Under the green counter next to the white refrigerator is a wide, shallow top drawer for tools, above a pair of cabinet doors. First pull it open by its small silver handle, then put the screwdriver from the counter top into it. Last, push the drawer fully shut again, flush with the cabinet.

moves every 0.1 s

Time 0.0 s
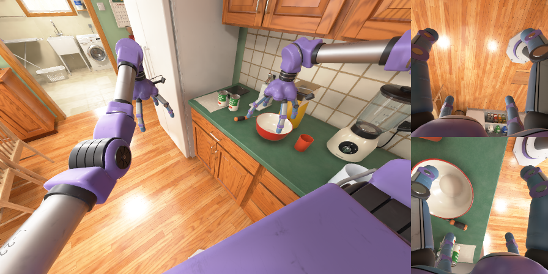C545 R583603395500600500400500502195t500390679i609500679m500609679r391500679 L431604398500600500600500498196t500610679i610500679m500390679r390500679

hold
R496500504501499503500 L491501499500499500500
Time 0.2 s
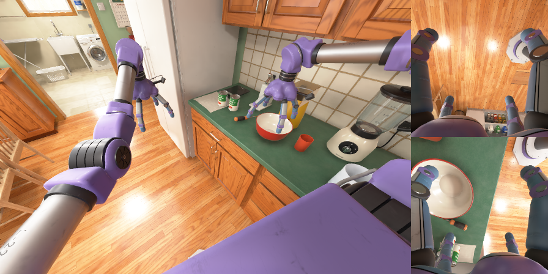C545 R583603395500600500400500502195t500390679i609500679m500609679r391500679 L431604398500600500600500498196t500610679i610500679m500390679r390500679

R491499511503497507500 L478502498500497501500
R486499517506495511500 L468503497499495501500
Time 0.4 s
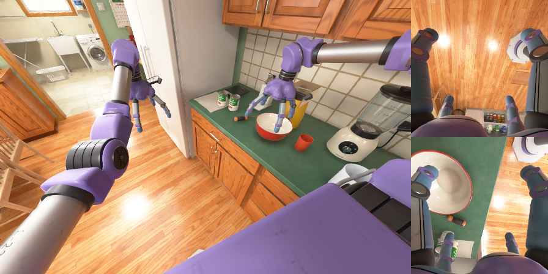C545 R581603398493600503400493500195t500390679i609500679m500609679r391500679 L425604397499600500600501500196t500610679i610500679m500390679r390500679

R483500521507494514500 L465503496499495501500
R481501523508494515500 L465502495500495501500
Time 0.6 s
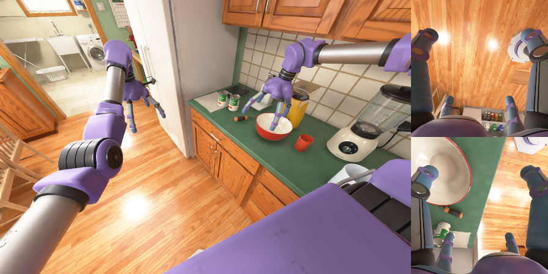C545 R576603403483598507402483494195t500390679i609500679m500609679r391500679 L418605396499600499600501504196t500610679i610500679m500390679r390500679

R481501524509494516500 L464503495500495502500
R480501523509495516500 L464503494499494502500
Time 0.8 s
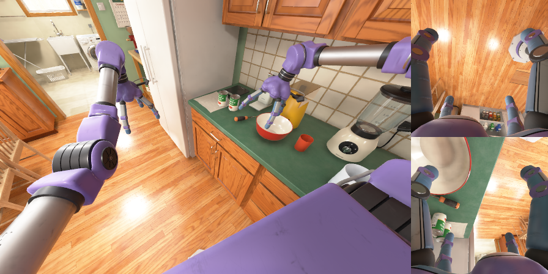C545 R572603408472595512404473489195t500390679i609500679m500609679r391500679 L410606395497600499600503508196t500610679i610500679m500390679r390500679

R480502522509495516500 L465502493499495502500
R478502521509495516500 L464501493499495502500
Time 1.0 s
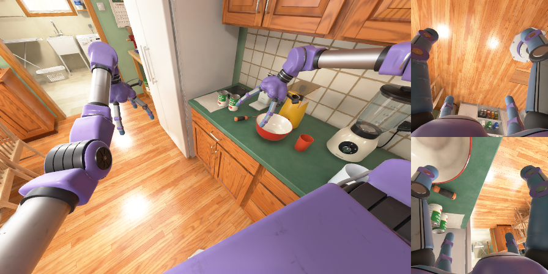C545 R567603412461591516408464483195t500390679i609500679m500609679r391500679 L403606394496600498599504512196t500610679i610500679m500390679r390500679

R477502519510495516500 L464502492500495501500
R475503517510495516500 L465501491500495501500
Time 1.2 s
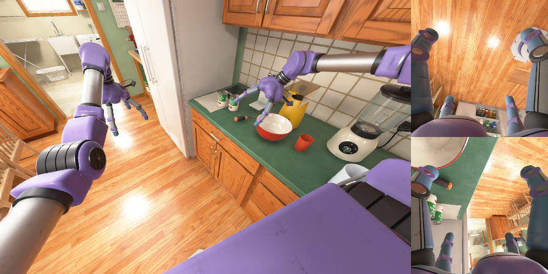C545 R562603416451585520414455477195t500390679i609500679m500609679r391500679 L395606392496600498599504515196t500610679i610500679m500390679r390500679

R472504515509495517500 L465502490499495502500
R470506514509496516500 L468501491499495502500
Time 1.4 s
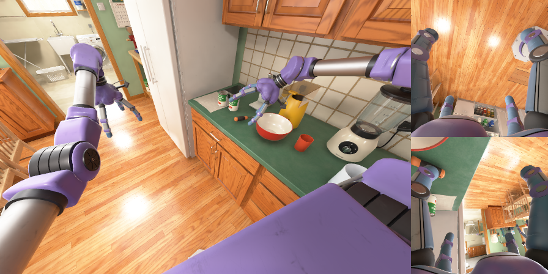C545 R555604419440577523420447471195t500390679i609500679m500609679r391500679 L388607390495600497598506519196t500610679i610500679m500390679r390500679

R469508512510498515500 L471501491500495501500
R470509509511500514500 L478501493500496501500
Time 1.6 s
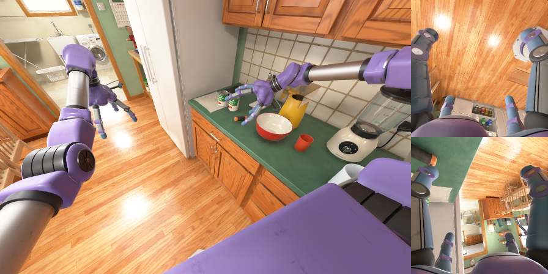C545 R549605422433569527426441466195t500390679i609500679m500609679r391500679 L382607388494600497597506522196t500610679i610500679m500390679r390500679

R472512507511502512500 L488501496
R475515505510504511500
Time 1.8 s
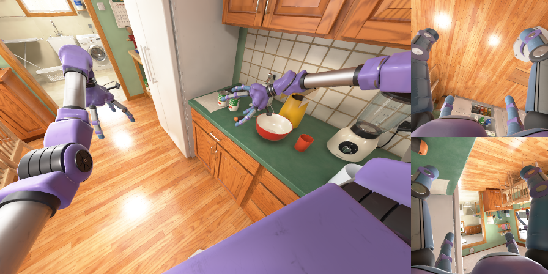C545 R543608423428561533431438463195t500390679i609500679m500609679r391500679 L381607387494600496597507523196t500610679i610500679m500390679r390500679

R478517500510507509500
R480517495509510508500
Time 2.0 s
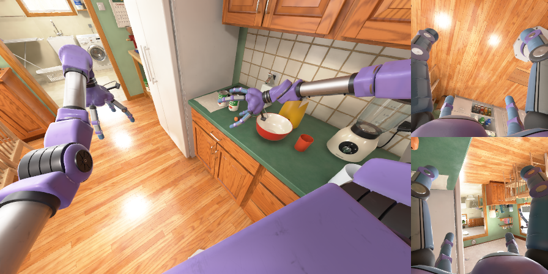C545 R539611423427554541432437462195t500390679i610500679m500609679r391500679 L381607387494600496597507523196t500610679i610500679m500390679r390500679

R482518490509512507500
R482521483509514505500
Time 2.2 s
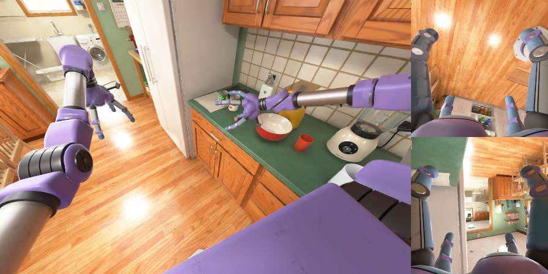C545 R535615421428548550432436464195t500390679i610500679m500609679r391500679 L381607387494600496597507523196t500610679i610500679m500390679r390500679

R483517480508513504500
R487508485506510504500
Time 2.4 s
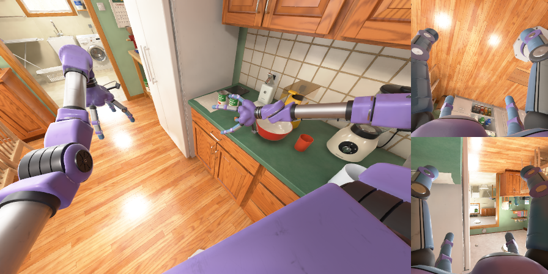C545 R532617418431545557431436467195t500390679i610500679m500609679r391500679 L381607387494600496597507523196t500610679i610500679m500390679r390500679

R492504490503506502500
R495504491501504500500
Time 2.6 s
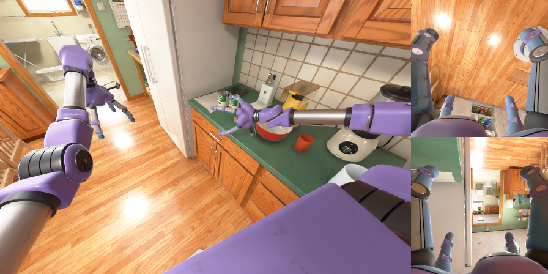C545 R531618416434542562430436469195t500390679i610500679m500609679r391500679 L381607387494600496597507523196t500610679i610500679m500390679r390500679

R496505491501503500500
R496504491502503500500
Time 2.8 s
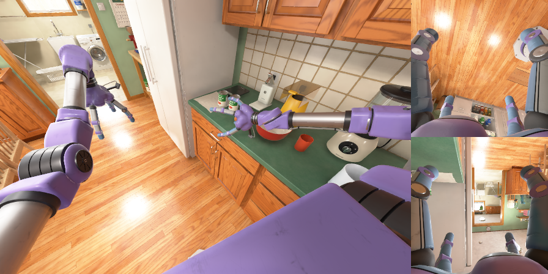C545 R530620414436541564429436470195t500390679i610500679m500609679r391500679 L381607387494600496597507523196t500610679i610500679m500390679r390500679

R497504492501503500500
R496503492501503500500
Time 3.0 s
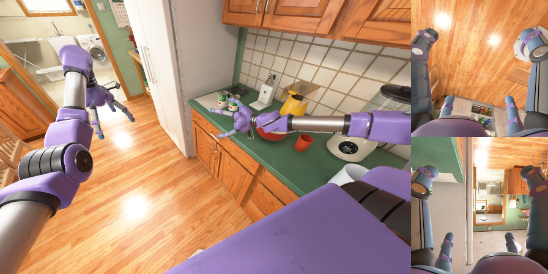C545 R529620413437541566428437471195t500390679i610500679m500609679r391500679 L381607387494600496597507523196t500610679i610500679m500390679r390500679

R496502492502504501500
R496501492503505501500
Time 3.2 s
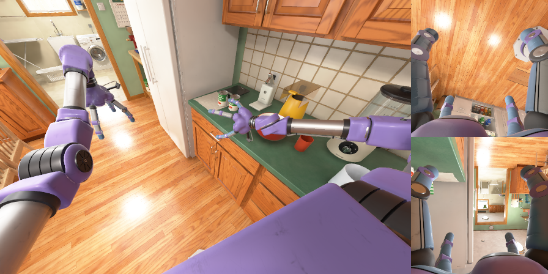C545 R528620411439539569428437472195t500390679i610500679m500609679r391500679 L381607387494600496597507523196t500610679i610500679m500390679r390500679

R494503490502505500500
R491505489502505500500
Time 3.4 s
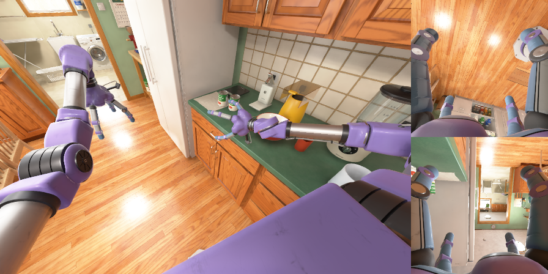C545 R528621410441538571427437473195t500390679i610500679m500609679r391500679 L381607387494600496597507523196t500610679i610500679m500390679r390500679

R490506489502505499500
R490505490502505499500
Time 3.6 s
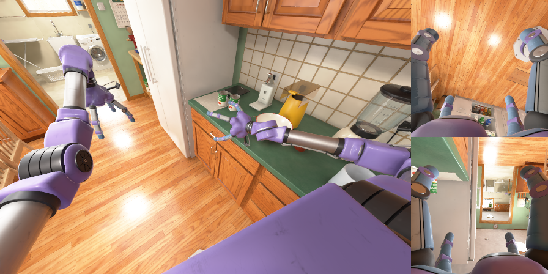C545 R526622408444537574426438475195t500390679i610500679m500609679r391500679 L381607387494600496597507523196t500610679i610500679m500390679r390500679

R487506488501505499500
R488507489501505499500
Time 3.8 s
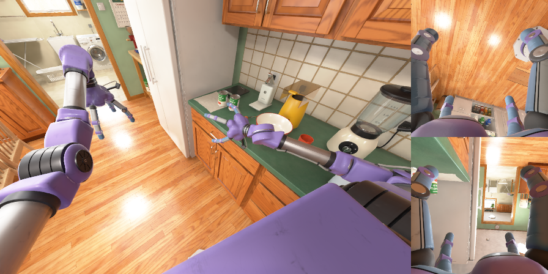C545 R523623405447537576424439477195t500390679i610500679m500609679r391500679 L381607387494600496597507523196t500610679i610500679m500390679r390500679

R490507491501505499500
R489508491500505498500
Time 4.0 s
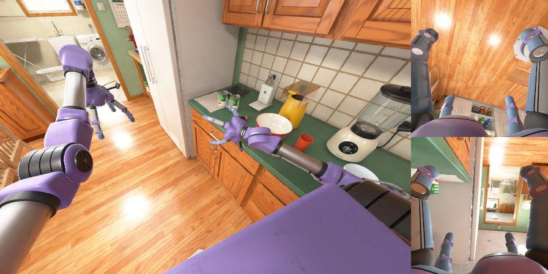C545 R521625403450537578423440480195t500390679i610500679m500609679r391500679 L381607387494600496597507523196t500610679i610500679m500390679r390500679

R487508492499505498500
R487510493499504498500
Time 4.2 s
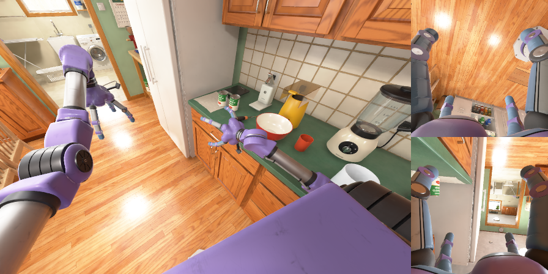C545 R519627402453539580421441483195t500390679i610500679m500609679r391500679 L381607387494600496597507523196t500610679i610500679m500390679r390500679

R486510494498503498500
R486512496497503497500
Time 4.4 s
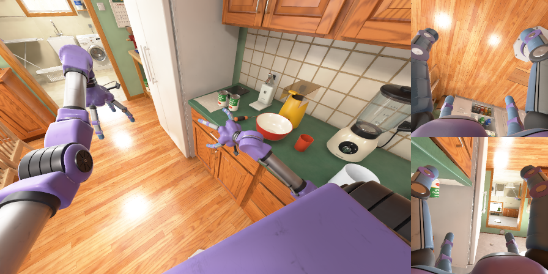C545 R516629400456541580420442485195t500390679i610500679m500609679r391500679 L381607387494600496597507523196t500610679i610500679m500390679r390500679

R483514499496503497500
R482517500496502496500
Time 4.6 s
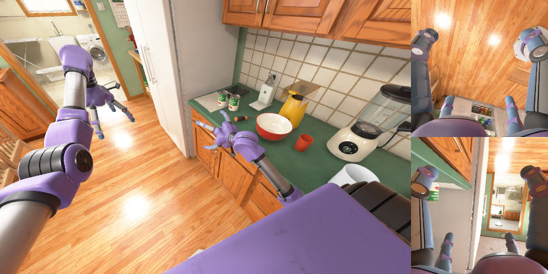C545 R513632400458544580418444488195t500390679i610500679m500609679r391500679 L381607387494600496597507523196t500610679i610500679m500390679r390500679

R482519501496502496500
R481528507494502494500
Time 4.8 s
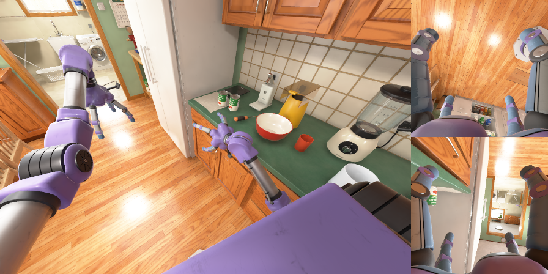C545 R509637401461548579416446491195t500390679i610500679m500609679r391500679 L381607387494600496597507523196t500610679i610500679m500390679r390500679

R479537515492501493500
R481543520492500492500
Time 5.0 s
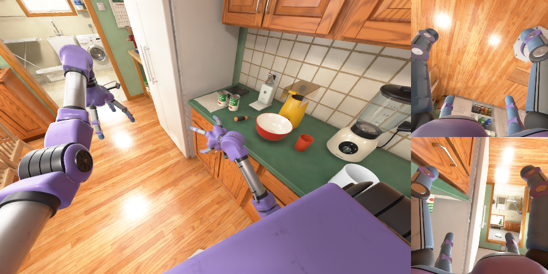C545 R505646404464554576413451494195t500390679i610500679m500609679r391500679 L381607387494600496597507523196t500610679i610500679m500390679r390500679

R486545521492501492500
R490541520493500493500
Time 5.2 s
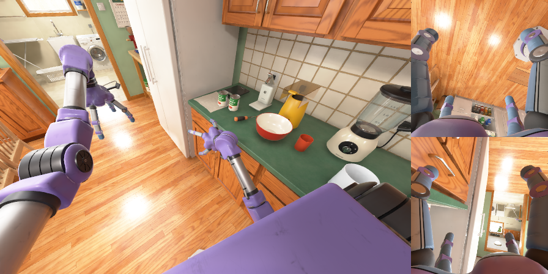C545 R502653408466559573411454496195t500390679i610500679m500609679r391500679 L381607387494600496597507523196t500610679i610500679m500390679r390500679

R493536518495500494500
R497523511497500496500
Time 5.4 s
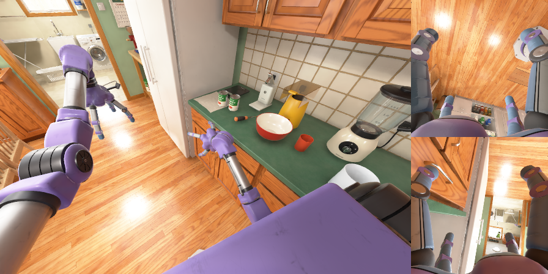C545 R501661411469563571409458497195t500390679i610500679m500609679r391500679 L381607387494600496597507523196t500610679i610500679m500390679r390500679

R499509504
hold
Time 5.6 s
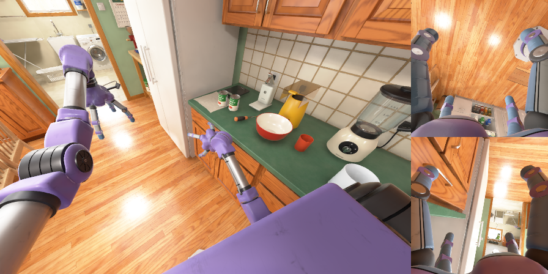C545 R500663412470564570409459498195t500390679i610500679m500609679r391500679 L381607387494600496597507523196t500610679i610500679m500390679r390500679

R501500500
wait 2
R497503512500499499500
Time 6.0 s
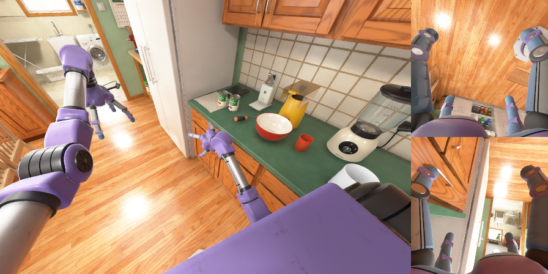C545 R500663413470564570409460498195t500390679i610500679m500609679r391500679 L381607387494600496597507523196t500610679i610500679m500390679r390500679

R492506524499498497500
R490508534499497496500
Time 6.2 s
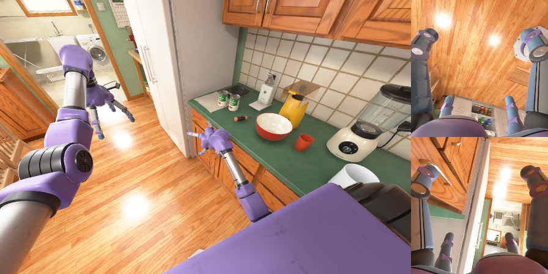C545 R498665419470566569408462496195t500390679i610500679m500609679r391500679 L381607387494600496597507523196t500610679i610500679m500390679r390500679

R489509538498496496500
R490511542498496496500 L500499500
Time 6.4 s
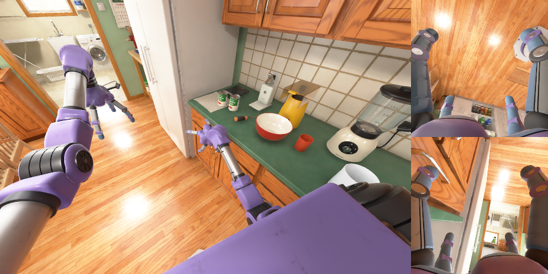C545 R496667427470568567407464494195t500390679i610500679m500609679r391500679 L381607387494600496597507523196t500610679i610500679m500390679r390500679

R492513543498496496500
R495514540498496497500
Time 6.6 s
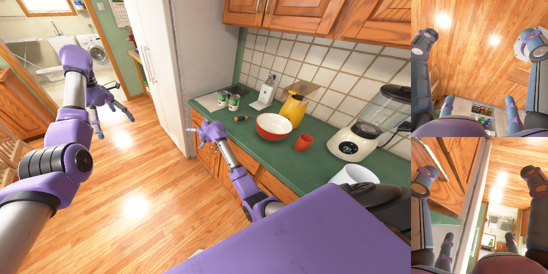C545 R494670436469569565406467492195t500390679i610500679m500609679r391500679 L381607387493600496597507523196t500610679i610500679m500390679r390500679

R497514535498496498500
R499516524499497499500
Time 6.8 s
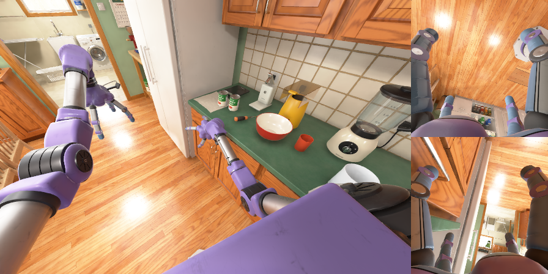C545 R494672442469571564406467490195t500390679i610500679m500609679r391500679 L381607387493600496597507523196t500610679i610500679m500390679r390500679

R502518513
R503518505
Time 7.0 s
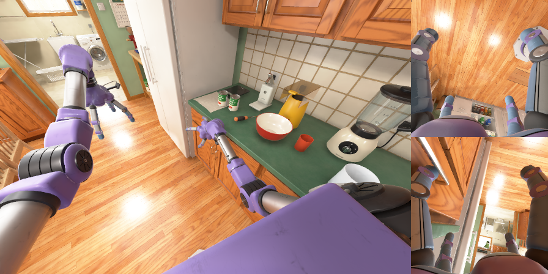C545 R494677445468571563406468489195t500390679i610500679m500609679r391500679 L381607387494600496597507523196t500610679i610500679m500390679r390500679

R502514502
R498507499500501501500
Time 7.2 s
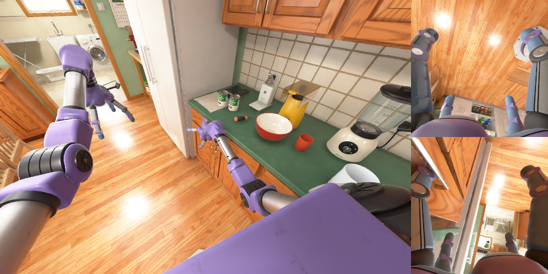C545 R494680445468571563406468489195t500390679i610500679m500609679r391500679 L381607387494600496597507523196t500610679i610500679m500390679r390500679

R495501498499502501500
R491498497498504503500
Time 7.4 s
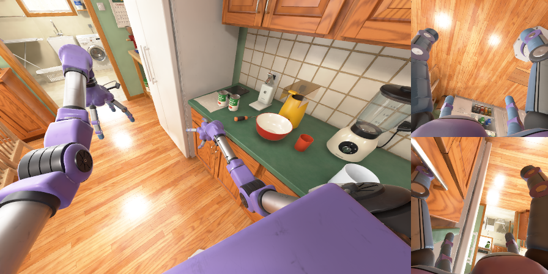C545 R493679445468571563406467490195t500388678i610500679m500609679r391500679 L381607387494600496597507523196t500610679i610500679m500390679r390500679

R488497495497506504500
R484496493496507505500t500504502
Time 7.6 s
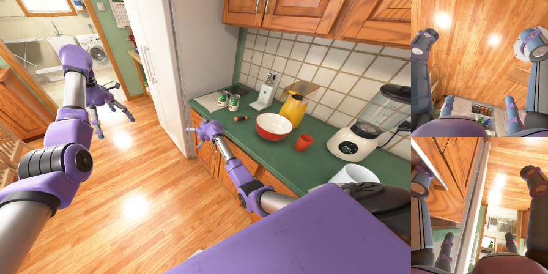C545 R491679444469571563407464494195t500387678i610500679m500609679r391500679 L381607387494600496597507523196t500610679i610500679m500390679r390500679

R481496492495508506500t500505502
R477495491494510507500
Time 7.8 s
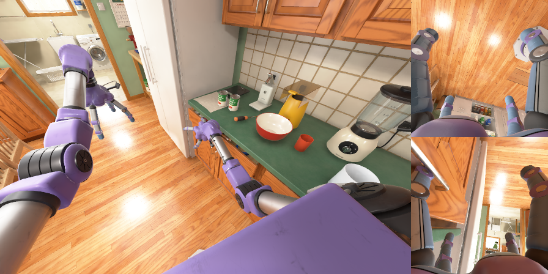C545 R487678443469572562408461500195t500388678i610500679m500609679r391500679 L381607387494600496597507523196t500610679i610500679m500390679r390500679

R472495489493511507500t500506502
R467495487491511507500t500506502
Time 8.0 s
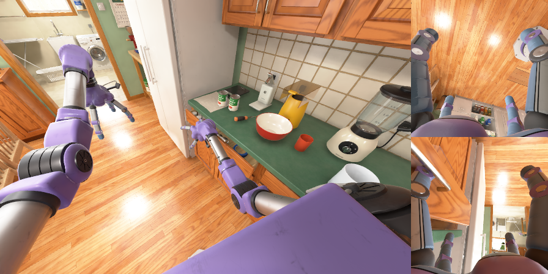C545 R482677441471574561410457509195t500388678i610500679m500609679r391500679 L381607387494600496597507523196t500610679i610500679m500390679r390500679

R463495485490511507500t500506502
R460495483488511507500t500506502
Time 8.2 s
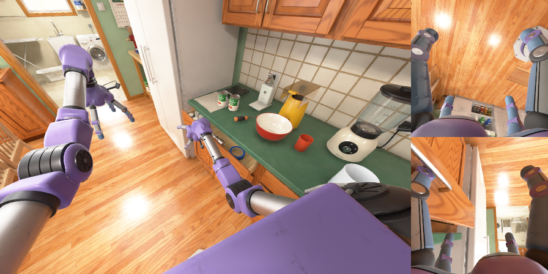C545 R475676437472577557413454518195t500389678i610500679m500609679r391500679 L381607387494600496597507523196t500610679i610500679m500390679r390500679

R458497481487511507500t500506502
R456498480486511506500t500506502
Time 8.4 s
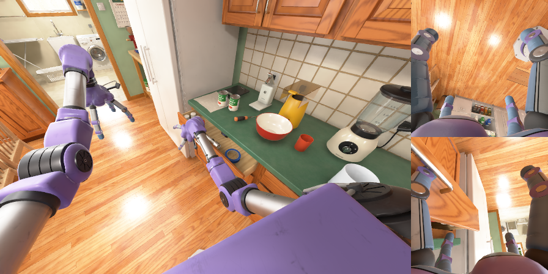C545 R466676433472581552417453529195t500390679i610500679m500609679r391500679 L381607387494600496597507523196t500610679i610500679m500390679r390500679

R455500480486510504500t500506502
R457501481486509503500
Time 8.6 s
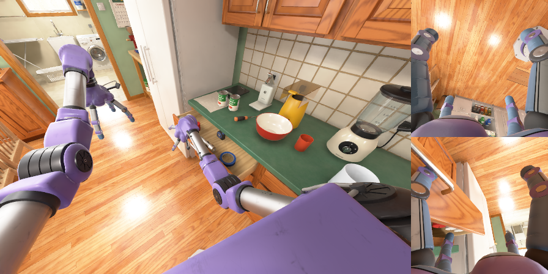C545 R458676429474585546419455538195t500391679i610500679m500609679r391500679 L381607387494600496597507523196t500610679i610500679m500390679r390500679

R460502481487509503500
R465503483488508502500
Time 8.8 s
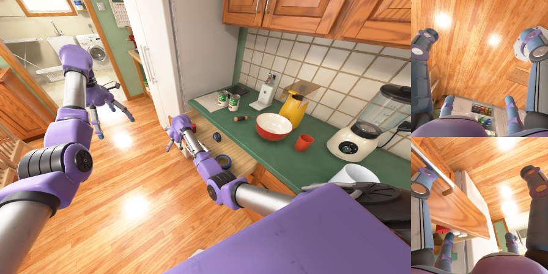C545 R450677425475588540422457547195t500392679i610500679m500609679r391500679 L381607387494600496597507523196t500610679i610500679m500390679r390500679

R469503485490507501500
R474502489492507500500t500502501
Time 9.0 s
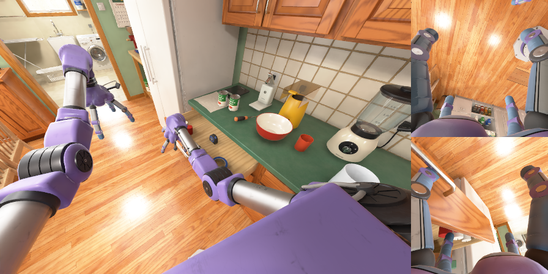C545 R445678423477591535425461553195t500393680i610500679m500609679r391500679 L381607387494600496597507523196t500610679i610500679m500390679r390500679

R479502490494506500500
R484501493496505500500t500501500
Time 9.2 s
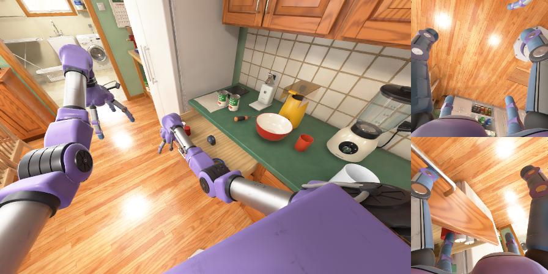C545 R441678421479592533426463557195t500393680i610500679m500609679r391500679 L381607387494600496597507523196t500610679i610500679m500390679r390500679

R489501494497504500500t500501500
R494501497
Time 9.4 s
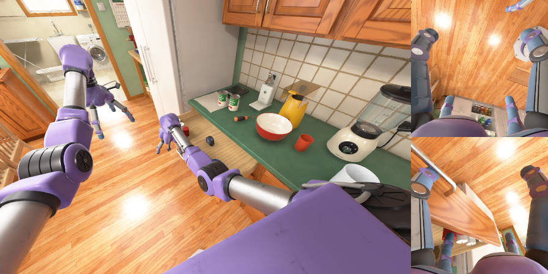C545 R439678420480593532427464559195t500393680i610500679m500609679r391500679 L381607387494600496597507523196t500610679i610500679m500390679r390500679

Rt500499500
R499500499499501501500
